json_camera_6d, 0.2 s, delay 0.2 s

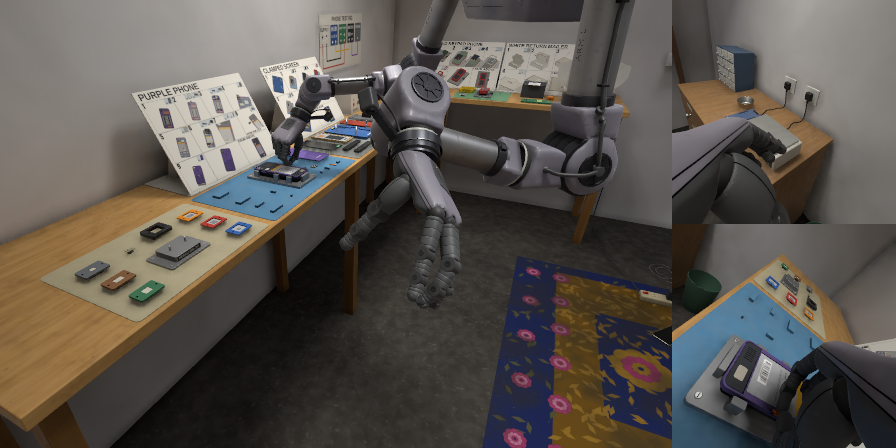R -144 -184 1234, -9 86 51, -59 36 -72, 0, tips 15 39 109, 21 52 110, 5 44 66, -12 42 59, -27 39 54. L 51 45 444, -54 84 3, -61 -42 67, 96, tips 15 12 123, 26 -105 124, 5 -106 125, -16 -106 122, -40 -102 103. Base. Camera 457, -1 -88 -48
{"right": {"position": [-0.144, -0.184, 1.234], "rotation": [0.803, 0.362, -0.474, -0.590, 0.364, -0.721], "gripper": 0.000, "thumb": [0.015, 0.039, 0.109], "index": [0.021, 0.052, 0.110], "middle": [0.005, 0.044, 0.066], "ring": [-0.012, 0.042, 0.059], "little": [-0.027, 0.039, 0.054]}, "left": {"position": [0.051, 0.045, 0.444], "rotation": [-0.576, -0.348, -0.740, -0.611, -0.419, 0.672], "gripper": 0.096, "thumb": [0.015, 0.012, 0.123], "index": [0.026, -0.105, 0.124], "middle": [0.005, -0.106, 0.125], "ring": [-0.016, -0.106, 0.122], "little": [-0.040, -0.102, 0.103]}, "base": [0.000, 0.000, 0.000]}

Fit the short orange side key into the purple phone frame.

{"right": {"position": [-0.143, -0.180, 1.236], "rotation": [0.798, 0.365, -0.480, -0.597, 0.361, -0.717], "gripper": 0.000, "thumb": [0.016, 0.044, 0.107], "index": [0.021, 0.048, 0.108], "middle": [0.005, 0.044, 0.066], "ring": [-0.011, 0.042, 0.058], "little": [-0.027, 0.039, 0.054]}, "left": {"position": [0.051, 0.045, 0.444], "rotation": [-0.576, -0.348, -0.740, -0.611, -0.419, 0.672], "gripper": 0.096, "thumb": [0.015, 0.012, 0.123], "index": [0.026, -0.105, 0.124], "middle": [0.005, -0.106, 0.125], "ring": [-0.016, -0.106, 0.122], "little": [-0.040, -0.102, 0.103]}, "base": [0.000, 0.000, 0.000]}
